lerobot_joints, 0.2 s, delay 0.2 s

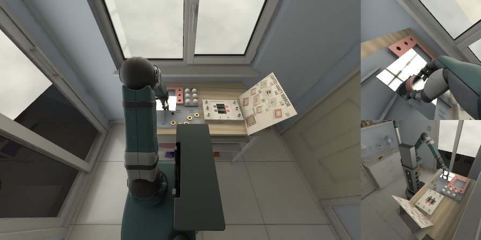R joints 91 32 111 0 0, 62 -569 867, 0 0 -100, -2 -100 0, 39, tips 15 19 124, 20 74 125, 3 72 125. Torso joints 583. Base. Head -90 52. Camera -58 97 1528, 0 -62 -79, -100 0 0
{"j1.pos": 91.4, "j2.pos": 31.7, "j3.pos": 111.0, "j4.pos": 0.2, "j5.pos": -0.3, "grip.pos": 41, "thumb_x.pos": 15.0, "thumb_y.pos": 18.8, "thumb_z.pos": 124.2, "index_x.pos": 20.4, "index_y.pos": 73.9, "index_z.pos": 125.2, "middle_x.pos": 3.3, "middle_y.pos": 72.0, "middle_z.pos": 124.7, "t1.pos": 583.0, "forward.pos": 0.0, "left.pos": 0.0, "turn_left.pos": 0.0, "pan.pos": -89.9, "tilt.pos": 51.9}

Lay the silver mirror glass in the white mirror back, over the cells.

{"j1.pos": 91.5, "j2.pos": 31.6, "j3.pos": 111.1, "j4.pos": 0.1, "j5.pos": -0.3, "grip.pos": 25, "thumb_x.pos": 17.0, "thumb_y.pos": 51.8, "thumb_z.pos": 114.2, "index_x.pos": 20.3, "index_y.pos": 50.9, "index_z.pos": 119.2, "middle_x.pos": 4.0, "middle_y.pos": 62.2, "middle_z.pos": 121.7, "t1.pos": 583.1, "forward.pos": -93.0, "left.pos": -0.1, "turn_left.pos": 0.1, "pan.pos": -89.8, "tilt.pos": 51.9}
